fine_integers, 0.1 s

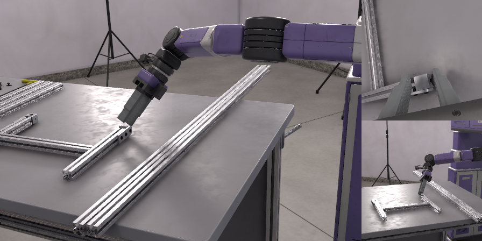R 333 -788 43, 50 -45 -74, -84 -2 -55, 37. Camera 1410 -116 514, -85 -40 -36, -41 91 -4
33278,-78823,4319,-19027,21365,-10895,3651

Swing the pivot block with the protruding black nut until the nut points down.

33955,-78699,4310,-20247,22134,-9977,3651
